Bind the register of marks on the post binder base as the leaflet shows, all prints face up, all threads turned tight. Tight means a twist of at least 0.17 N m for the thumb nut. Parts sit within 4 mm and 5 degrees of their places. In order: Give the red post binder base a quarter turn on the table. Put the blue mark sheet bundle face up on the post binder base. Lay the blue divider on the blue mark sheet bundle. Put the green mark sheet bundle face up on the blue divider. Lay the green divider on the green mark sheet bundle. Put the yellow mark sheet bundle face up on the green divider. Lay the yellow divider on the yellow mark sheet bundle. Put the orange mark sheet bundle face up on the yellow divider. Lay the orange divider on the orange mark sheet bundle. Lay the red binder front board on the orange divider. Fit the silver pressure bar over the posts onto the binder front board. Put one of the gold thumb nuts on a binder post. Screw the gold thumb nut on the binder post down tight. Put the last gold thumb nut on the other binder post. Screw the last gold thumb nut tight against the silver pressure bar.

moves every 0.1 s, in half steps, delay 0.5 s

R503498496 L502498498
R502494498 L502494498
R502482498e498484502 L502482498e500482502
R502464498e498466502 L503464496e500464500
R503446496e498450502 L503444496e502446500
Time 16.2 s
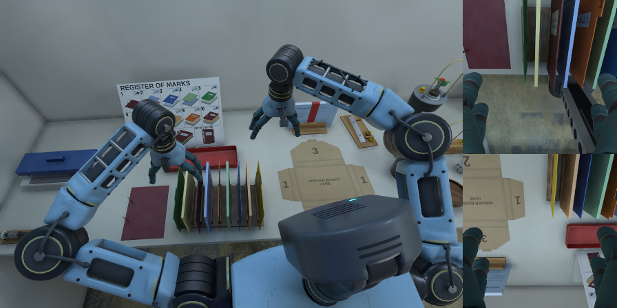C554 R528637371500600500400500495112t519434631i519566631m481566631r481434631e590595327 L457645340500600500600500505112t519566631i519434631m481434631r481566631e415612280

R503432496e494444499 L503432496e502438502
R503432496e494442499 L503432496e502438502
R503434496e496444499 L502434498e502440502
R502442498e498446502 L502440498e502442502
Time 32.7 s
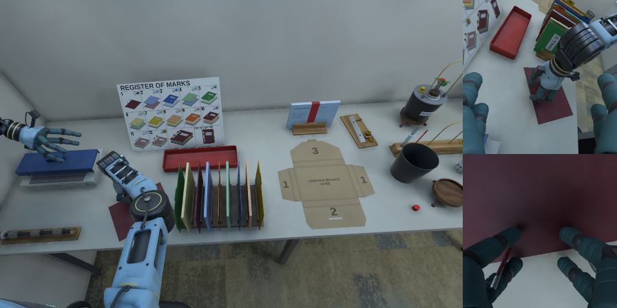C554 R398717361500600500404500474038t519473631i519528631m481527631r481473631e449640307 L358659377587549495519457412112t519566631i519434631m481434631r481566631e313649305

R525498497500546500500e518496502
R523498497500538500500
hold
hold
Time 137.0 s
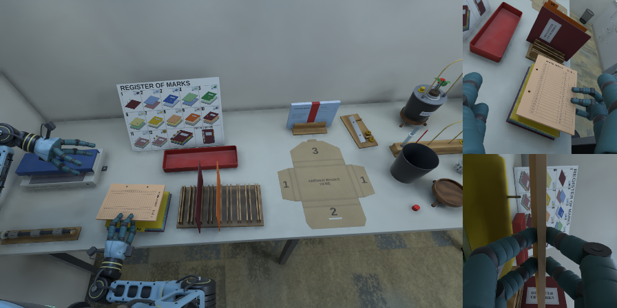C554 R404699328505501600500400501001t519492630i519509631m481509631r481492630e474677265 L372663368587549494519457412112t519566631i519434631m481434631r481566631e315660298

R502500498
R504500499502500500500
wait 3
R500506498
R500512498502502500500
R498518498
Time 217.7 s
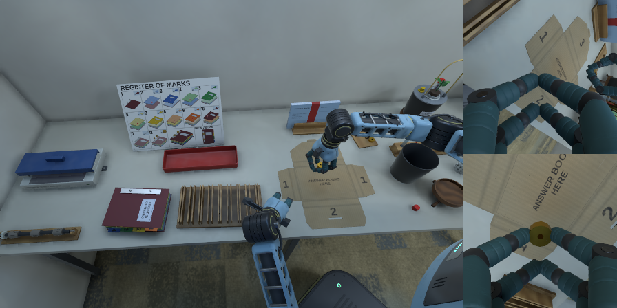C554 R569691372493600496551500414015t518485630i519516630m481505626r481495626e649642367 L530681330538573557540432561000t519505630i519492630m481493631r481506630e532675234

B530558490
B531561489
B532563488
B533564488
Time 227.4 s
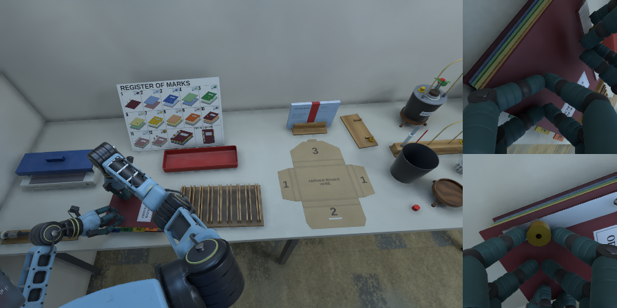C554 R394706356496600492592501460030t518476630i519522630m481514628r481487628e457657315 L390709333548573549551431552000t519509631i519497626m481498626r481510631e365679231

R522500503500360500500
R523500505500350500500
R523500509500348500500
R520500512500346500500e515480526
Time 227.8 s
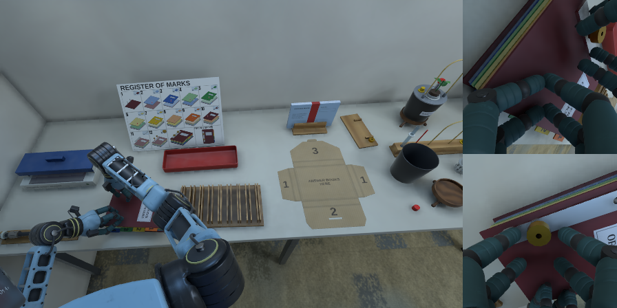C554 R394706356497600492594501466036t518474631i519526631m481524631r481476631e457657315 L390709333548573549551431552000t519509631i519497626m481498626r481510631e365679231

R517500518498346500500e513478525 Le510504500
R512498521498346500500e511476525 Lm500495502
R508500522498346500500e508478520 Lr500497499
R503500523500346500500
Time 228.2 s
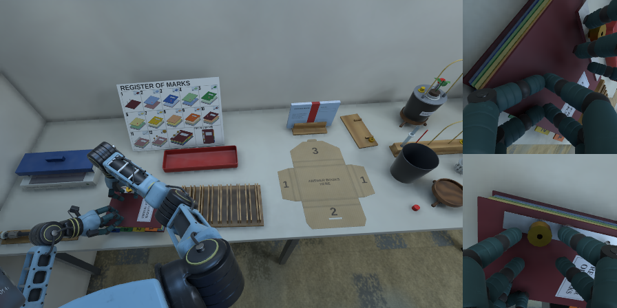C554 R397706357503600493591500541035t518474631i519526631m481525631r481475631e459655318 L390709333548573549551431552000t519509631i519497626m481498626r481510631e365679231

R497498522500346500500
R494500521500346500500
R488498520500346500500 Li500494503
R484500517500346500500
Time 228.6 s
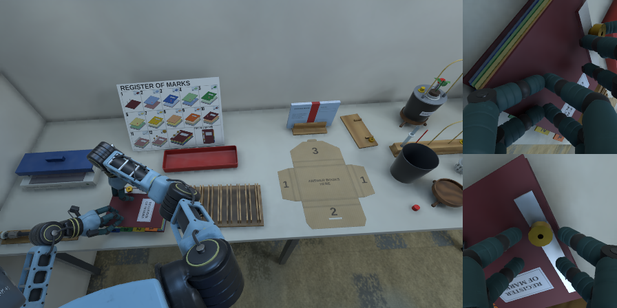C554 R400705360508600497528500596035t518474631i519526631m481525631r481475631e461652322 L390709333548573549551431552000t519509631i519497626m481498626r481510631e366680231

R481500512500346500500
R480500508500344500500
R477500503500344500500
R478498497500346500500e503482513
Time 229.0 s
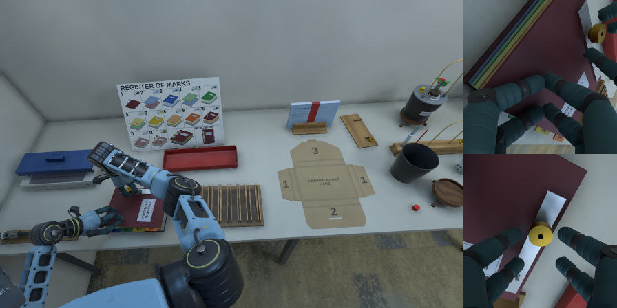C554 R399705363507600504445500583035t518474631i519526631m481525631r481475631e462649324 L390709333548573549551431552000t519509631i519497626m481498626r481510631e366680231

R479498494500346500500
R482498488500346500500
R485500485500346500500
R488500481500346500500
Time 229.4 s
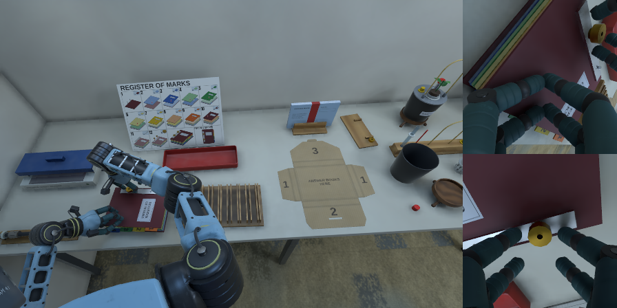C554 R396705365501600508401500511035t518474631i519526631m481525631r481475631e463647326 L390709333548573549551431552000t519509631i519497626m481498626r481510631e366680231

R492500480500346500500
R496500479500346500500
R501498478500344500500 Lr500496499
R504498480500370500500t500512500i500488500m500488500r500511500
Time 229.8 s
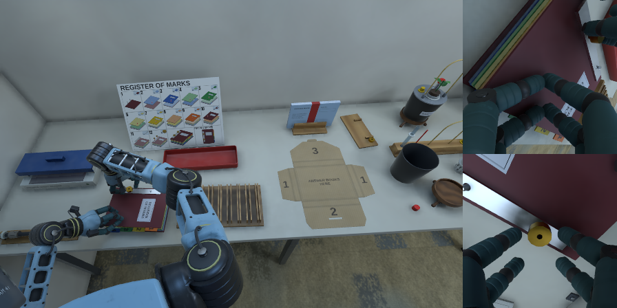C554 R392705364495600507427501432035t518474631i519526631m481525631r481475631e464645328 L390709333548573549551431552000t519509631i519497626m481498626r481510631e366680231

R502498488500416500500r500512500
Rt500506500i500494500m500494500r500506500
Rt500508496i500488495m500488495r500512495
Rt500516492i500474487m500477488r500523488
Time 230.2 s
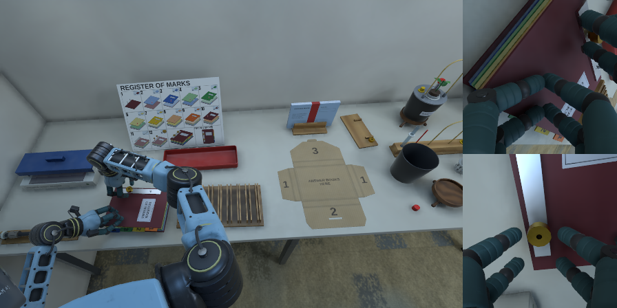C554 R391705361492600500505501400035t518474631i519526631m481525631r481475631e465644328 L390709333548573549551431552000t519509631i519497626m481498626r481510631e366680231

Rt500522488i500467481m500470482r500530482
R499500504500526500500t500524488i500464478m500474483r500526483
R498500510500572500500t500524487i500464477m500477484
R499500516500616500500i500463476m500476483r500524484e500502498 Lt500498499
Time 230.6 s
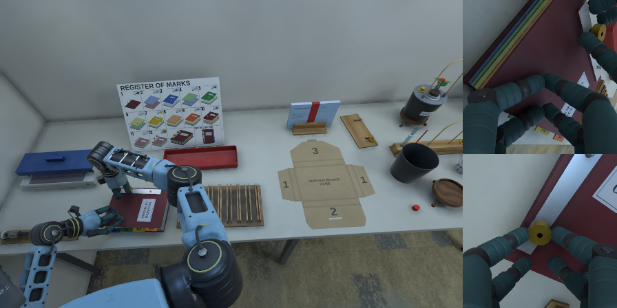C554 R391705359493600497550501413020t518482632i519518632m481516631r481484631e464643329 L390709333548573549551431552000t519509631i519497626m481498626r481510631e366680231

R500500520500642500500e498502498
R504498521500652500500t501524487
R508498520500656500500
R513498517500656500500
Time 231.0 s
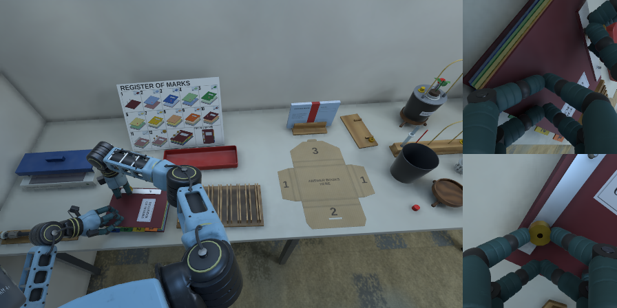C554 R391705359492600497544501410016t518485630i519516630m481505626r481495626e464643328 L390709333548573549551431552000t519509631i519497626m481498626r481510631e366680231

R518500514500656500500
R520500510500656500500
R521498506500656500500
R522498501500656500500i500462475r500524483
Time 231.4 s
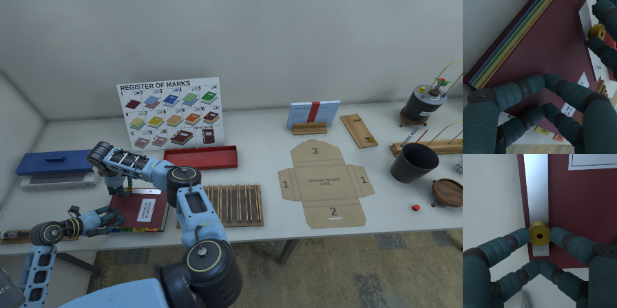C554 R391705362492600503470500405015t518484630i519516630m481505626r481495626e464644328 L390709333548573549551431552000t519509631i519497626m481498626r481510631e366680231

R521500496500656500500
R520500490500656498500e492508490
R519498488500656498500e491506492
R516498483500654498500
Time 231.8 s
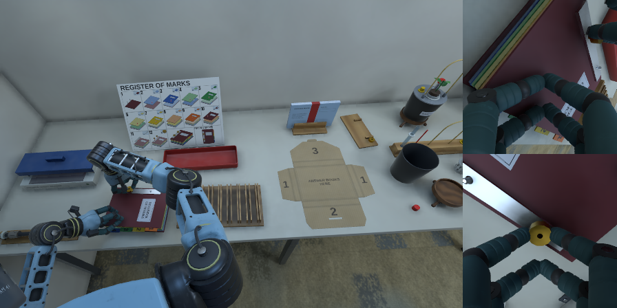C554 R394705365497600507408500461015t519485630i519516630m481505626r481495626e464646327 L390709333548573549551431552000t519509631i519497626m481498626r481510631e366680231

R512498480500654500500
R507500477500656500500
R503500476500656500500
R499498477500656500500
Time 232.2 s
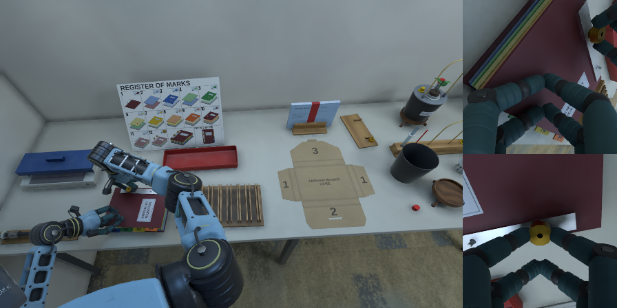C554 R398705365504600507411500546015t519485630i519516630m481505626r481495626e463648325 L390709333547573549551431552000t519509631i519497626m481498626r481510631e366680231

R494498478500656500500
R488498479500656500500
R485500483500656500500i501462474m500475482e487512483
R482500486500656500500i501462474
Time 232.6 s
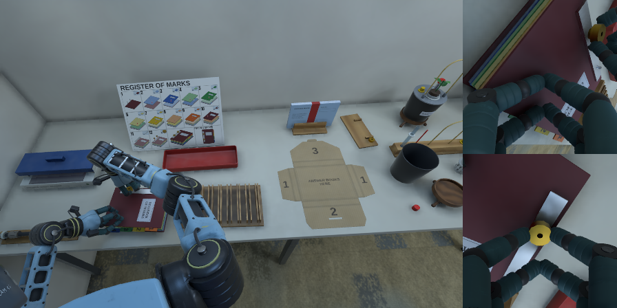C554 R400705362508600501477500597015t519485630i519516630m481505626r481495626e462651323 L390709333547573549551431552000t519509631i519497626m481498626r481510631e366680231

R480500490500656500500i501462474
R478498496500656500500t500513495i500478490m500487493r500513493
R478498499500654500500t500501500i500501500m500501500r500501500
R481500502500628500500t500498500i500502500m500502500r500498500
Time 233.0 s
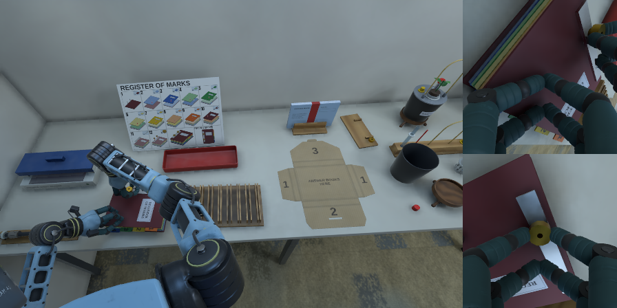C554 R399705358506600495560500580015t519485630i519516630m481505626r481495626e460654320 L390709333548573549551431552000t519509631i519497626m481498626r481510631e366680231

R489500502500582500500t500496500i500504500m500504500r500496500 L502512498
Rt500492500i500507500m500510502r500489502 Li500493503
R500500500t500491500i500508500m500513503r500486503
Rt500495501i500505501m500513504r500487504
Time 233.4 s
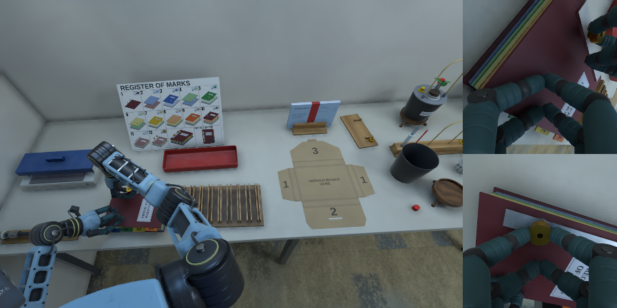C554 R396705356500600491600500505016t519484630i519516630m481505626r481495626e457656317 L390709333548573549551431552000t519509631i519497626m481498626r481510631e366680231

Rm500510503r500490503
R502500500500492500500m500507502r500494502
R506500499500454500500r500496501 Lm500495503
R515500497500408500500e513490517
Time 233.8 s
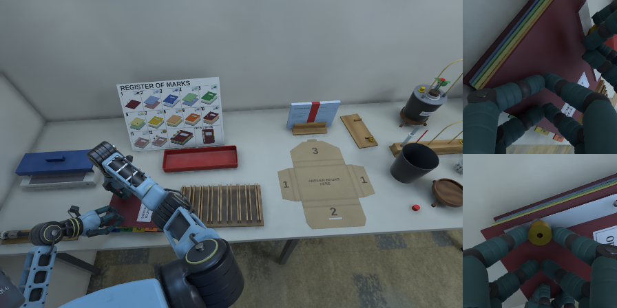C554 R394705357496600492592500460028t519478630i519522631m481512627r481488627e456657315 L390709333548573549551431552000t519509631i519497626m481498626r481510631e366680231

R521500498500372500500r500498500e517486524
R522500501500356500500m500501500
R523500507500352500500 Lr500496498
R520500510500352500500
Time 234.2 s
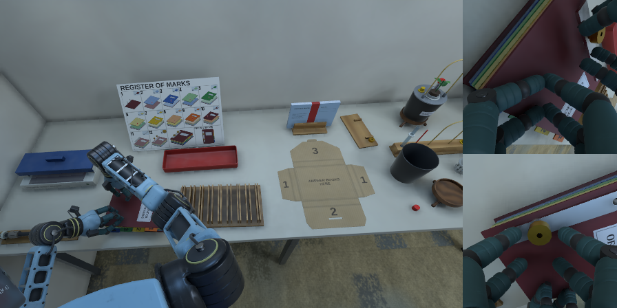C554 R394705357496600492593500462035t519474631i519526631m481523631r481477631e456657315 L390709333548573549551431552000t519509631i519497626m481498626r481510631e366680231

R518500514498350500500
R515500517498350500500
R510500520498350500500
R508500522500350500500
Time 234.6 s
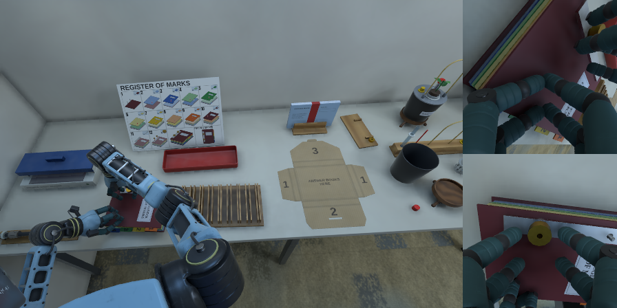C554 R397705357502600492596500529035t519475631i519526632m481525631r481475631e459655319 L390709333548573549551431552000t519509631i519497626m481498626r481510631e366680231

R501500523500350500500
R497500522500350500500e508478518
R492500521498350500500
R488500518498350500500 Lr500497499
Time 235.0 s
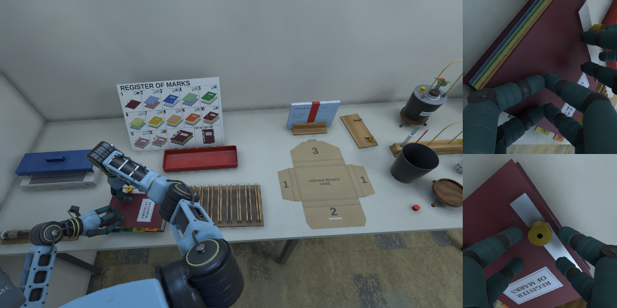C554 R399705359508600496542500591035t519475631i519526632m481525631r481475631e461652322 L390709333548573549551431552000t519509631i519497626m481498626r481510631e366680231

R485500513498350500500
R483498511500350500500
R480500506500350500500
R479500504500350500500
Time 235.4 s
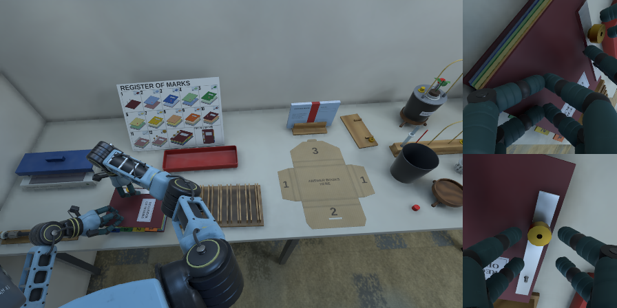C554 R400705363508600503460500592035t519475631i519526632m481525631r481475631e462649324 L390709333548573549551431552000t519509631i519497626m481498626r481510631e366680231

R478500497500350500500
R481500494500350500500
R482500488500350500500
R484500487500350500500e504486509
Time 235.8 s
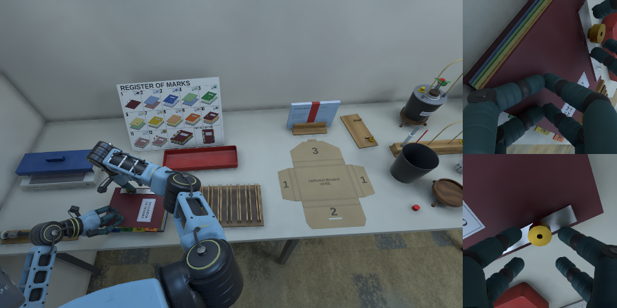C554 R397705365503600508405501531035t519475631i519526632m481525631r481475631e463647326 L390709333548573549551431552000t519509631i519497626m481498626r481510631e366680231

R487498483500350500500
R492498480500350500500
R497500477498350500500 Lt500499500
R501500478498350500500
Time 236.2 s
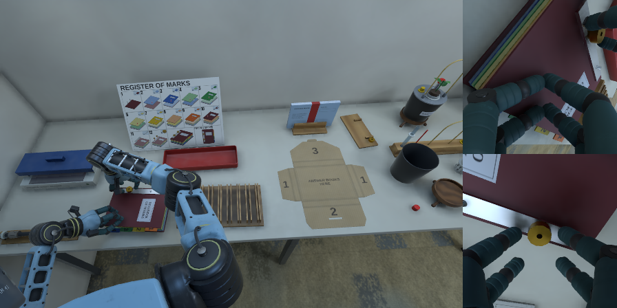C554 R393705365497600508414501450035t519475631i519526632m481525631r481475631e464645327 L390709333548573549551431552000t519509631i519497626m481498626r481510631e366680231

R504500478498350500500
R508500481500358502500t500506500i500493499m500494500r500505500 Lt500498499
R509500488500396502500t500512500i500487499m500488500r500511500
R506500493i500488500r500511500
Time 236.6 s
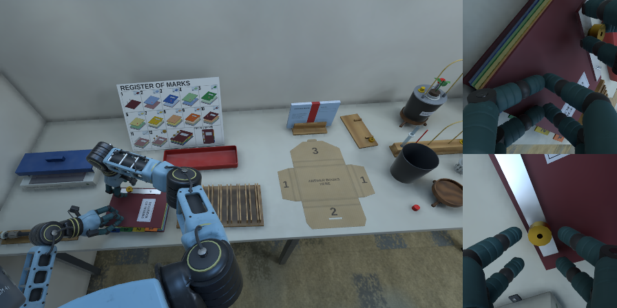C554 R391705362492600503480501402035t519475631i519526632m481525631r481475631e464644328 L390709333548573549551431552000t519509631i519497626m481498626r481510631e366680231

R503500496t500508497i500487496m500488496r500512496
Rt500517491i500473486m500474486r500526487
Rt500525486i500462476m500467478r500533479
R500500500500508500500i500465478m500474483r500526484
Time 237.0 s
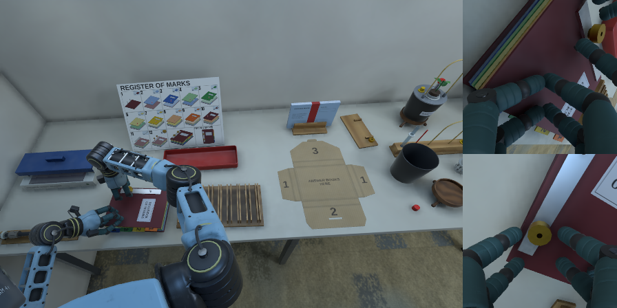C554 R392705358493600496558501419030t519477631i519523631m481523631r481476631e465643329 L390709333548573549551431552000t519510631i519497626m481498626r481510631e366680231

R497498505500546500500t499526486i500462475m500475483r500525483
R494498511500592500500t499527486i500461474r500525483 Li500494503
R492498517500628500500e496502499
R496498520500644500500e496502499
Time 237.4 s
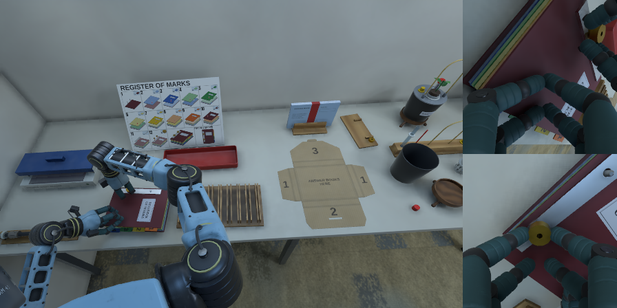C554 R392705358493600494571501429016t519484630i519516631m481505626r481494626e465643329 L390709333548573549551431552000t519509631i519497626m481498626r481510631e366680231

R500498520500648500500e496502499
R504498521500650500500t501526487i500462475
R508498520500650500500
R513498517500650500500 Lt500498499
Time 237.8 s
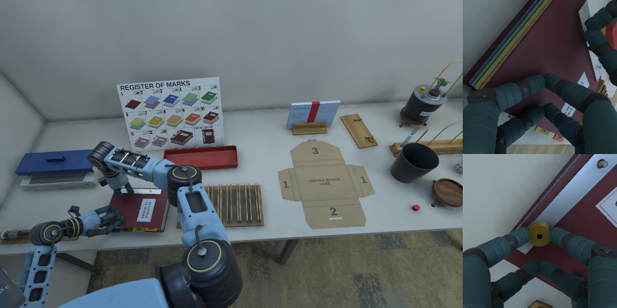C554 R392705359492600496547500412015t518484630i519516631m481504626r481495626e465643328 L390709333548573549551431552000t519509631i519497626m481498626r481510631e366680231

R516498513500650498500t500525488m500476484r500524484
R518498510500650498500
R521498506500652500500
R522498503500652500500i500463476m500477484
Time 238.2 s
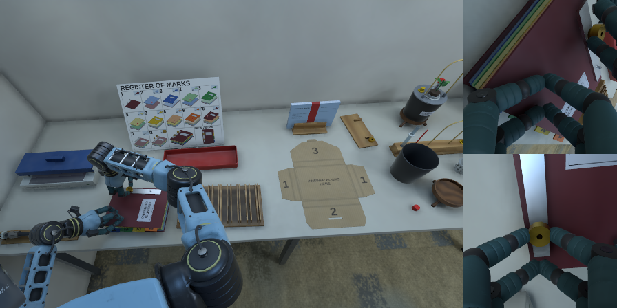C554 R391705362492600503467500406015t518484630i519516631m481504626r481495626e464644328 L390709333548573549551431552000t519509631i519497626m481498626r481510631e366680231

R523500497500652500500t500524488i500464477m500477485r500523485
R522498492500650500500e491508494
R519498488500650500500i500464478m500478486r500522486e491508494
R517498485500650500500e491508492
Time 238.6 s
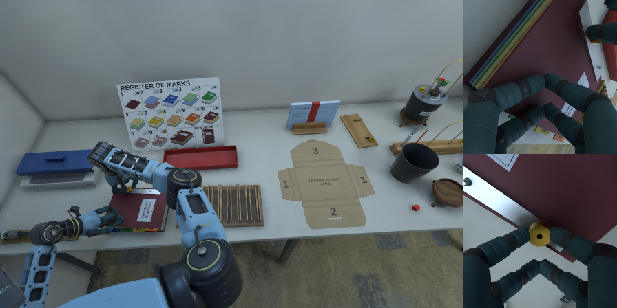C554 R394705365497600508407500462015t518484630i519516631m481504626r481495626e464646327 L390709333548573549551431552000t519509631i519497626m481498626r481510631e366680231

R514498482500650500500e490510490
R510498480500650500500t501523489i499465478m500479486
R504500478500650500500
R501500478500650500500
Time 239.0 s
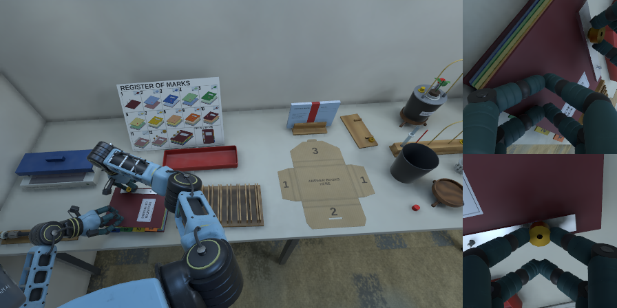C554 R397705365504600507410500544015t518484630i519516631m481504626r481494626e463648325 L390709333548573549551431552000t519509631i519497626m481498626r481510631e366680231

R496500479500650500500
R492498478498650500500
R488498481500652500500
R485498485500652500500e489514485
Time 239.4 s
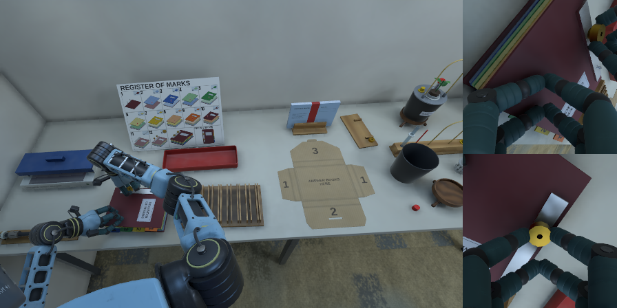C554 R400706362508600502474500596015t519484630i519516631m481504626r481494626e462650323 L390709333548573549551431552000t519509631i519497626m481498626r481510631e366680231

R480500488500650500500
R479498492500650500500t500517492i499472485m500484490r500517490
R478498497500650500500t500506498i500490496m500494497r500506497
R480500500500642500500t500499500i500501500m500501500r500499500
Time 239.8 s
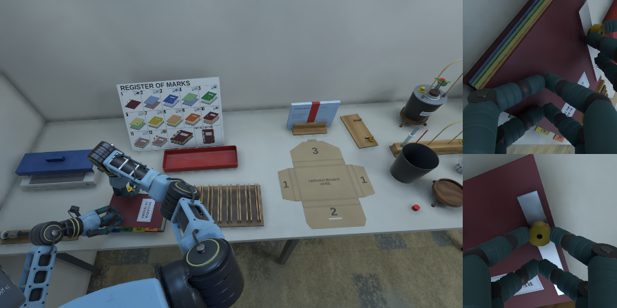C554 R399706359507600495555501584015t519484630i519516631m481504626r481494626e460653320 L390709333548573549551431552000t519509631i519497626m481498626r481510631e366680231

R485500501500604500500t500497500i500503500m500503500r500497500
Rt500495500i500504500m500505500r500495500
Rt500491500i500508500m500513502r500488502
Rm500515503r500486503
